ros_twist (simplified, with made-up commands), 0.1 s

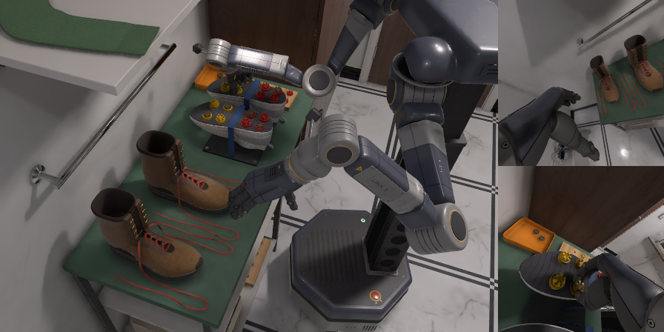R 495 -222 172, 0 -1 -100, -52 -85 1, 13, tips 8 32 123, 26 57 125, 6 64 126, -10 43 56, -22 41 51. L 404 441 410, 0 0 -100, -100 0 0, 96, tips 15 12 123, 21 -106 124, 4 -106 125, -13 -107 122, -28 -104 102. Base. Camera 426 972 1144, 1 -65 -76, -100 -3 1

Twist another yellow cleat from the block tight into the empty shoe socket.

right_twist: {linear: {x: -0.003, y: 0.000, z: 0.002}, angular: {x: 0.00, y: 0.00, z: 0.00}}
right_gripper: {position: 0.017}
right_thumb: {thumb_x: -0.003, thumb_y: -0.015, thumb_z: 0.001}
right_index: {index_x: 0.001, index_y: 0.012, index_z: 0.003}
right_middle: {middle_x: 0.000, middle_y: 0.017, middle_z: 0.002}
right_ring: {ring_x: 0.000, ring_y: 0.000, ring_z: 0.000}
right_little: {little_x: 0.000, little_y: 0.000, little_z: 0.000}
left_twist: {linear: {x: 0.000, y: 0.000, z: 0.000}, angular: {x: 0.00, y: 0.00, z: 0.00}}
left_gripper: {position: 0.096}
left_thumb: {thumb_x: 0.000, thumb_y: 0.000, thumb_z: 0.000}
left_index: {index_x: 0.000, index_y: 0.000, index_z: 0.000}
left_middle: {middle_x: 0.000, middle_y: 0.000, middle_z: 0.000}
left_ring: {ring_x: 0.000, ring_y: 0.000, ring_z: 0.000}
left_little: {little_x: 0.000, little_y: 0.000, little_z: 0.000}
cmd_vel: {linear: {x: 0.000, y: 0.000}, angular: {z: 0.00}}
